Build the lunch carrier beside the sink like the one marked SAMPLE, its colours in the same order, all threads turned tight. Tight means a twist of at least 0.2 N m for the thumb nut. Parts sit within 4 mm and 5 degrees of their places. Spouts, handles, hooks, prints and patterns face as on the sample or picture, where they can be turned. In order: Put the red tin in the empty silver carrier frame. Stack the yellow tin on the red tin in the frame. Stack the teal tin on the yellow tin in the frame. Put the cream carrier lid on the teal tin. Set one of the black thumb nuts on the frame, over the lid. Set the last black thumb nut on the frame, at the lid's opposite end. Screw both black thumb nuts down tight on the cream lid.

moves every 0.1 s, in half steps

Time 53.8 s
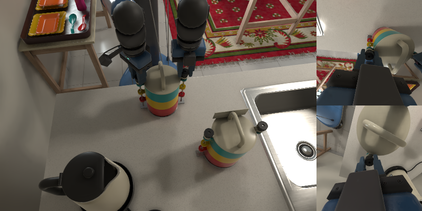C560 R479638356500600500559500420026e452595430 L518638361500600500400500506025e525595439

R500502500500612500500 L500500500500612500500
R498502501500612500500 L500500500500612500500
R498502501500612500500 L500500500500612500500
R498502501500612500500 L500500500500612500500
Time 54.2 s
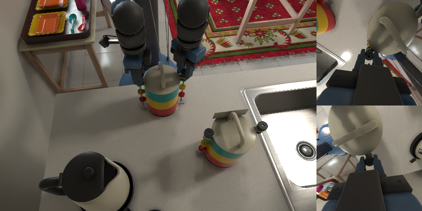C560 R479638356500600500479500402026e452595430 L518638361500600500439500579025e525595439

R498502501500612500500 L500500500500612500500
R498502501500612500500 L500500500500612500500
R498502501500612500500 L500500500500612500500
R498502501500612500500 L500500500500612500500
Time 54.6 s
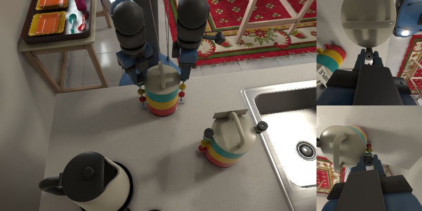C560 R479638356500600500412500452026e452595430 L518638361500600500519500598025e525595439

R498502501500612500500 L500500500500612500500
R500502503500612500500 L500500500500612500500
R500502503500612500500 L498500501500612500500
R501502502500612500500 L498500501500612500500
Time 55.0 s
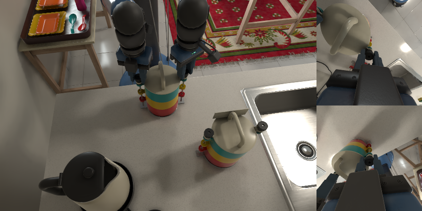C560 R479639356500600500406500535026e452595430 L518638361500600500587500550025e525595439

R500502500500604500500 L498500501500604500500
R501502502500564500500 L498500501500564500500
R501502502500522500500 L498500501500522500500
L498500501500504500500
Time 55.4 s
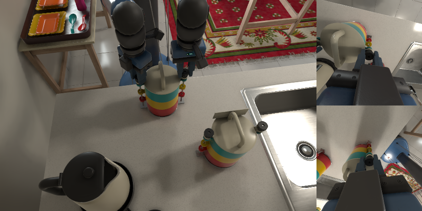C560 R479639356500600500427500568026e452595430 L518638361500600500599500513025e525595439

hold
R500500500500500500500
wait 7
R500500500500500500510 L500500500500500500510
R501500502500498500506 L500500500500498500507
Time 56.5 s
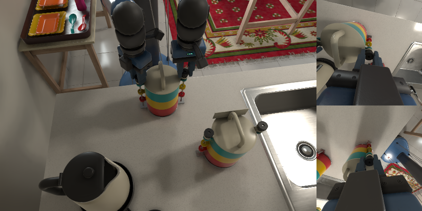C560 R479639356500600500427500568026e452595430 L518638361500600500599500513025e525595439

R501502502500494500500 L501500502500494500500
R501502502500484500500 L501500502500486500500
R501502502500470500500 L500500500500470500500
R500498500500438500500 L500500500500436500500
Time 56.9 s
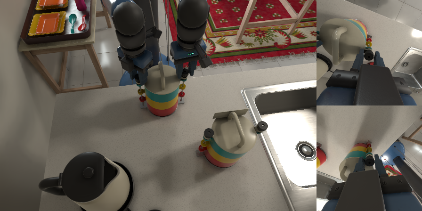C560 R479639356500600500415500553032e452595430 L518639361500600500595500531032e525595439

R500498500500404500500 L498498501500404500500
R498498501500390500500 L498498501500390500500
R498500501500386500500 L500500500500388500500
R500500500500386500500 L501500502500386500500
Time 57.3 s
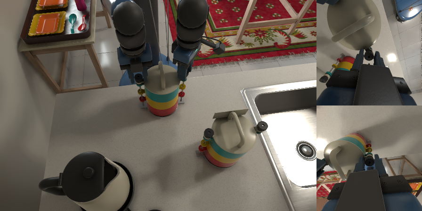C560 R479639356500600500404500473032e452595430 L517639361500600500541500591032e525595439

R500498500500388500500 L501498502500386500500
R501498502500388500500 L500500500500386500500
R501500502500386500500 L500500500500386500500
R500500500500386500500 L500498500500388500500
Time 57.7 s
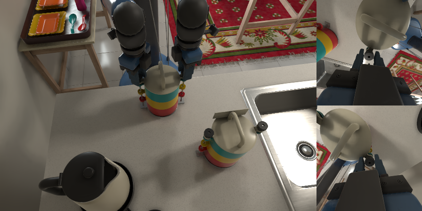C560 R479639356500600500458500409032e452595430 L518639361500600500457500590032e525595439

R498498501500386500500 L500498500501388502500
R498498501500386500500 L498500501501386502500
R500500500500386500500 L501500502500386500500
R500500500500388500500 L501498502500388500500
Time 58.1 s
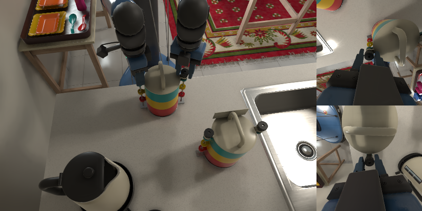C560 R479639356500600500542500409032e452595430 L518639361500600500404500526032e525595439

R500500500500388500500 L500498500500386500500
R501500502500386500500 L498498501500386500500
R501498502500386500500 L498500501500388500500
R498498501500386500500 L500500500500386500500
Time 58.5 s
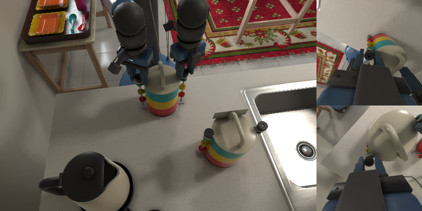C560 R479639356500600500596500473032e452595430 L518639361500600500417500444032e525595439

R498500501499394498500 L500500500500394500500
R498500501500434500500 L500498500500434500500
R500498500500478500500 L500498500500478500500
hold
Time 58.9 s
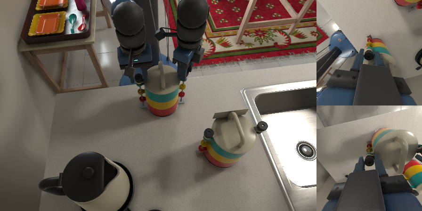C560 R479639356500600500599500513032e452595430 L518638361500600500446500416032e525595439

L500500503
hold
hold
R500500500500502500488 L500500500500502500488
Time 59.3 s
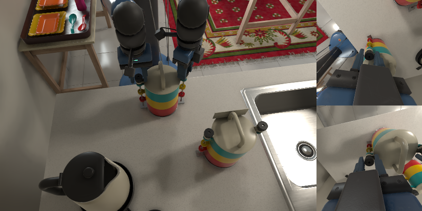C560 R479639356500600500599500512032e452595430 L518639361500600500446500416032e525595439

R500500500500506500500 L500500500500506500500
R500500500500514500500 L500498500500514500500
R501500502500528500500 L500498500500528500500
R500500503500564500500 L500498500500562500500
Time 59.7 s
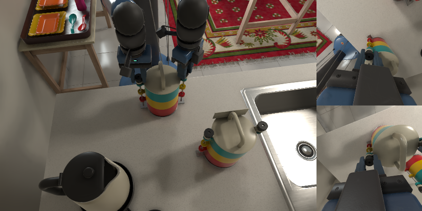C560 R479639356500600500600500494026e452595430 L518639361500600500432500427025e525595439

R500500503500596500493 L500498500500596500500
R501500502500610500504 L500498500500610500494
R501500502500614500500 L500498500500614500500
R501500502500614500500 L500498500500614500500
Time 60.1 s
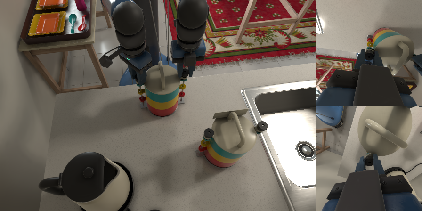C560 R479639356500600500562500422026e452595430 L518639361500600500400500502025e525595439

R500500500500614500500 L500498500500614500500
R500500500500612500500 L500498500500614500500
R500500500500612500500 L498498501500614500500
R500500500500614500500 L498498501500614500500
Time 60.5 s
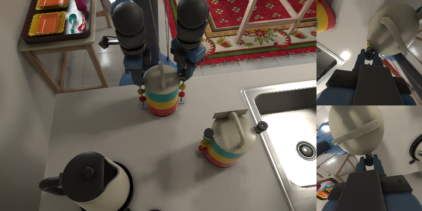C560 R479639356500600500482500402026e452595430 L518639361500600500437500577025e525595439

R500500500500614500500 L498498501500614500500
R500500500500614500500 L498498501500614500500
R500500500500614500500 L498498501500612500500
R500500500500614500500 L498498501500612500500
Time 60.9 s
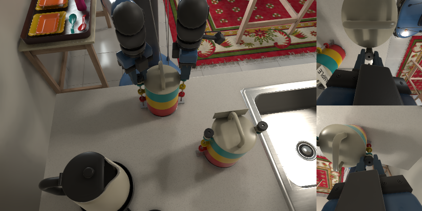C560 R479639356500600500413500451026e452595430 L518639361500600500517500598025e525595439

R500500500500614500500 L498498501500614500500
R500500500500614500500 L498498501500614500500
R500500500500614500500 L498498501500614500500
R500500500500614500500 L500498500500614500500
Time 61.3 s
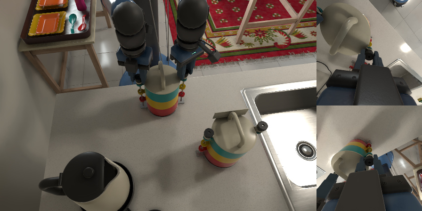C560 R479639356500600500406500534026e452595430 L518639361500600500586500550025e525595439

R500500500500604500500 L500498500500606500500
R500500500500564500500 L500498500500566500500
R500500500500524500500
hold
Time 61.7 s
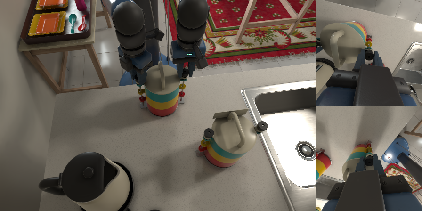C560 R479639356500600500427500569026e452595430 L518639361500600500599500513025e525595439

hold
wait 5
R500500500500498500510 L500496500500498500510
R500500500500494500506 L500496500500496500507
R500500500500484500500 L500496500500486500500
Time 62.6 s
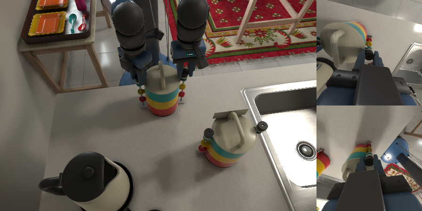C560 R479639356500600500425500566028e452595430 L518639360500600500599500516033e525595439

R500500500500470500500 L501496502500470500500
R500500500500438500500 L500500503500436500500
R500498500500404500500 L498502501500404500500
R500498503500390500500 L500500500500390500500
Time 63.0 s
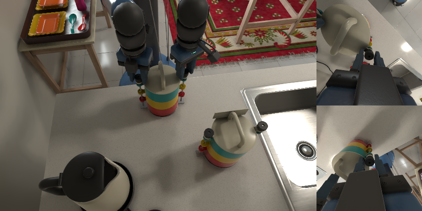C560 R479639356500600500401500516032e452595430 L518639361500600500575500566032e525595439

R500498503500388500500 L501500502500388500500
R500500500500386500500 L501500502500388500500
R500500500500386500500 L498500501500386500500
R500500500500388500500 L498498501500386500500
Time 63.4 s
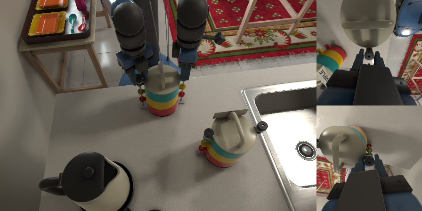C560 R479639356500600500424500435032e452595430 L517639361500600500499500600032e525596439

R500498500500388500500 L500498500501388502500
R500498500500386500500 L500500500501386502500
R500500503500386500500 L500500500500386500500
R500500503500386500500 L500500500500386500500
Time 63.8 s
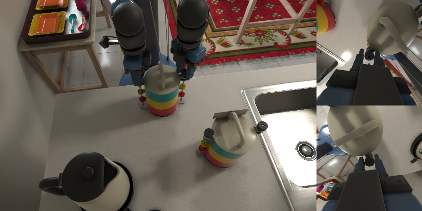C560 R479639356500600500500500400032e452595430 L518639361500600500423500564032e525595439

R500500500500386500500 L501498502500386500500
R500498500500386500500 L501498502500388500500
R500498500500386500500 L498500501500388500500
R500500500499388498500 L498500501500386500500
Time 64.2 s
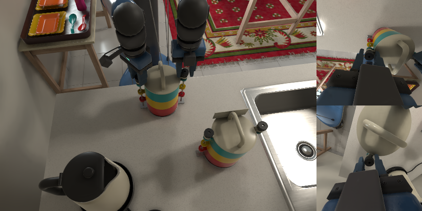C560 R479639356500600500576500435032e452595430 L518639361500600500401500484032e525595439

R500500500499388498500 L500498500500386500500
R498500501500386500500 L500498500500386500500
R500498503500394500500 L500498500500394500500
R501498502500434500500 L500500500500436500500
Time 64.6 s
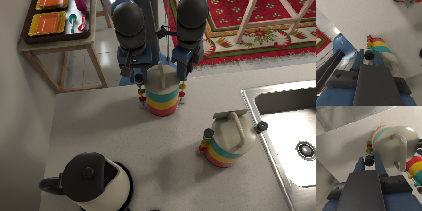C560 R479639356500600500600500508032e452595430 L518638361500600500443500418032e525595439

L501500502500478500500
hold
R498500501500500500500
hold
R500500500500500500488 L498498501500500500488
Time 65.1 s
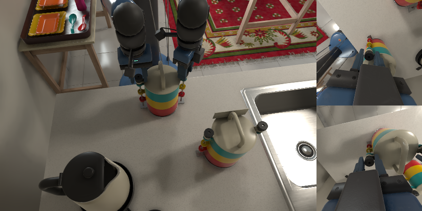C560 R479639356500600500599500513032e452595430 L518639361500600500446500416032e525595439

R500498500500502500500 L498498501500502500500
R500498500500506500500 L500500500500506500500
R500500500500514500500 L500500500500514500500
R500500500500530500500 L500498500500528500500
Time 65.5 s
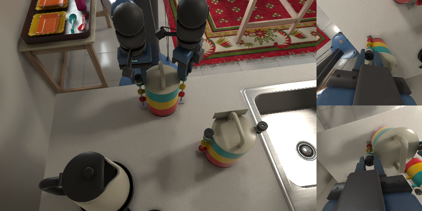C560 R479639356500600500600500504026e452595430 L518639361500600500439500420026e525595439

R501500502500564500500 L500498500500564500500
R501500502500596500500 L500498500500596500500
R501500502500610500493 L500498500500610500494
R501500502500612500504 L500498500500614500500
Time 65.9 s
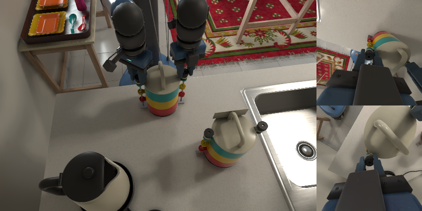C560 R479639356500600500578500437026e452595430 L518639361500600500402500480026e525595439

R501500502500614500500 L500498500500614500500
R501500502500614500500 L500498500500614500500
R501500502500614500500 L500498500500614500500
R501500502500614500500 L500498500500614500500
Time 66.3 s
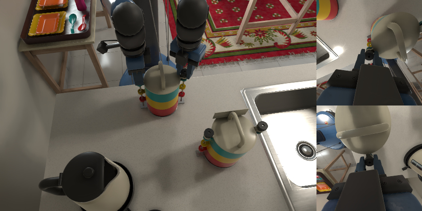C560 R479639356500600500502500400026e452595430 L518639361500600500422500562026e525595439

R501500502500614500500 L500498500500614500500
R500500500501612502500 L500498500500612500500
R500500500501612502500 L501500502500612500500
R500500500500614500500 L501500502500614500500
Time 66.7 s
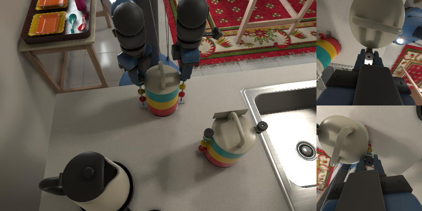C560 R479639356500600500426500433026e452595430 L518639361500600500496500600026e525595439

R500500500500614500500 L500500500500614500500
R500500500500614500500 L500500500500614500500
R500500500500614500500 L500500500500614500500
R500500500500614500500 L500500500500614500500
